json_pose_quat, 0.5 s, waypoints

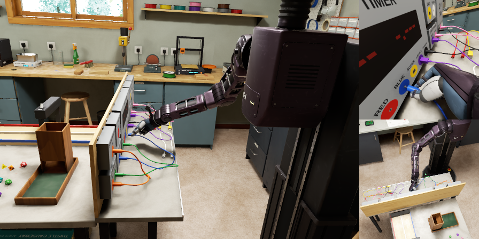R 464 -504 76, 73 31 -61, 19 -95 -25, 3, tips 15 27 106, 14 47 107, 6 38 55, -8 36 48, -18 34 44. Base. Camera 348 619 611, -8 -92 -38, -100 6 6
{"arm": {"position": [0.464, -0.504, 0.076], "rotation": [0.155, -0.898, -0.034, -0.411], "gripper": 0.003, "thumb": [0.015, 0.027, 0.106], "index": [0.014, 0.047, 0.107], "middle": [0.006, 0.038, 0.055], "ring": [-0.008, 0.036, 0.048], "little": [-0.018, 0.034, 0.044]}, "base": [0.000, 0.000, 0.000]}

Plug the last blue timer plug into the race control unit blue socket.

{"arm": {"position": [0.467, -0.504, 0.076], "gripper": 0.000, "thumb": [0.017, 0.043, 0.100], "index": [0.016, 0.031, 0.101], "middle": [0.006, 0.038, 0.054], "little": [-0.018, 0.035, 0.043]}}
